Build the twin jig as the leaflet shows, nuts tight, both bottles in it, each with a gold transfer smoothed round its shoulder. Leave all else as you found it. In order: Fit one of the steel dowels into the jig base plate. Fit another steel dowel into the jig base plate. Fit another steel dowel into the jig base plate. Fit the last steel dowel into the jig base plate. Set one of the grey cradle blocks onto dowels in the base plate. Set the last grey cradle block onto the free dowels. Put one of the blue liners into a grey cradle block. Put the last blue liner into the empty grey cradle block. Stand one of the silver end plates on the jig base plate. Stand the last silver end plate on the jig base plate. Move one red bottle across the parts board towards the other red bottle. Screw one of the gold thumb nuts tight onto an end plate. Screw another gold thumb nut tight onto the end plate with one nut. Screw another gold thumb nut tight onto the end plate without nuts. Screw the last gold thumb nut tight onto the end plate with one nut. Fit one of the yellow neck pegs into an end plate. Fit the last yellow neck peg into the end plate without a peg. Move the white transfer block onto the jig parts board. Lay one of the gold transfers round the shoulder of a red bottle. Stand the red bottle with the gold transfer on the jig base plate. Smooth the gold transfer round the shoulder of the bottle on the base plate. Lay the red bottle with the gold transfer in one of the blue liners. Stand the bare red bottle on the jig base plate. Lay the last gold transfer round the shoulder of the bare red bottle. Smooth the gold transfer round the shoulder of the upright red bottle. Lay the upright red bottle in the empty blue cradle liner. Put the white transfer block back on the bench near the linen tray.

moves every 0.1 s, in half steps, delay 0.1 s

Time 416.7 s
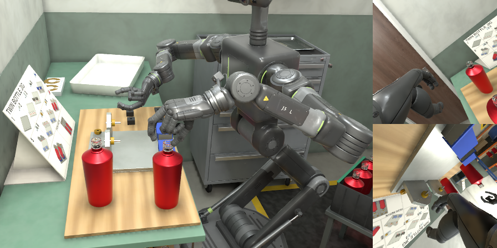C527 R444646578407498464530550419043t514518624i524576625m506576625r490540566l478539559e481630691 L497613451459591490588542522040t515481624i524425626m507426625r490460566l479461559e609611460

B491434553
B491437550
B492442545
B493448541
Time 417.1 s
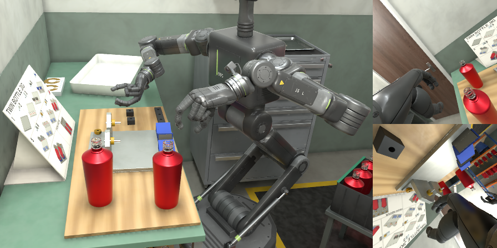C527 R440646586413498451542550424043t514518624i524576625m506576625r490540566l478539559e458630702 L511612469461591484583542535040t515481624i524425626m507426625r490460566l479461559e621611494

L499502496500500500500 B493455536
B494464529
B496474521
R501498496500500500500 B497484513
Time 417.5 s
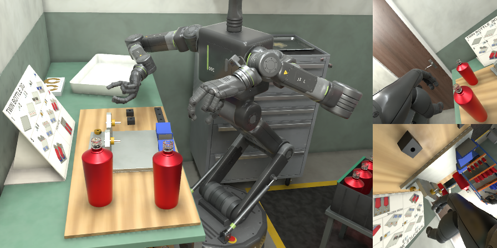C527 R436646590418498443549550428043t514518624i524576625m506576625r490540566l478539559e444630707 L517612479463591480580542543040t515481624i524425626m507426625r490460566l479461559e625611515

hold
hold
R501496498t501499500i500501500m500501500 B500500500
R493490508497504497500t501494500i500507500m500507500
